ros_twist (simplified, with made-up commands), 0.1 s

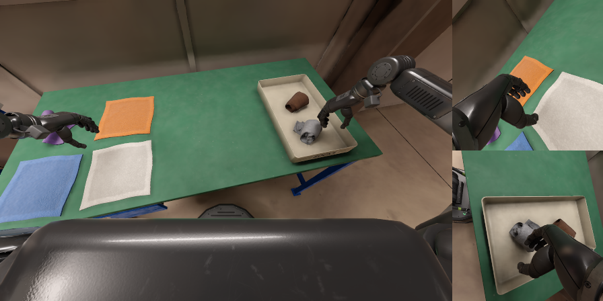R 438 -423 936, -23 -37 -90, 49 75 -44, 42, tips 15 18 124, 20 75 125, 4 75 125, -13 75 122, -28 78 109. L 362 487 962, 0 0 -100, -98 19 0, 50, tips 15 -14 124, 21 -79 125, 4 -79 125, -13 -80 122, -28 -82 109. Base. Head 0 60. Camera 64 0 1407, 48 0 -88, 0 -100 0

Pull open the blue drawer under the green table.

right_twist: {linear: {x: 0.001, y: -0.004, z: -0.024}, angular: {x: -0.18, y: 0.07, z: -0.03}}
right_gripper: {position: 0.040}
right_thumb: {thumb_x: 0.000, thumb_y: 0.000, thumb_z: 0.000}
right_index: {index_x: 0.010, index_y: 0.024, index_z: 0.000}
right_middle: {middle_x: 0.000, middle_y: 0.000, middle_z: 0.000}
right_ring: {ring_x: 0.000, ring_y: 0.000, ring_z: 0.000}
right_little: {little_x: 0.000, little_y: 0.000, little_z: 0.000}
left_twist: {linear: {x: 0.000, y: 0.000, z: 0.000}, angular: {x: 0.00, y: 0.00, z: 0.00}}
left_gripper: {position: 0.050}
left_thumb: {thumb_x: 0.000, thumb_y: 0.000, thumb_z: 0.000}
left_index: {index_x: 0.000, index_y: 0.000, index_z: 0.000}
left_middle: {middle_x: 0.000, middle_y: 0.000, middle_z: 0.000}
left_ring: {ring_x: 0.000, ring_y: 0.000, ring_z: 0.000}
left_little: {little_x: 0.000, little_y: 0.000, little_z: 0.000}
cmd_vel: {linear: {x: 0.000, y: 0.000}, angular: {z: 0.00}}
head: {pan: 0.00, tilt: 0.00}
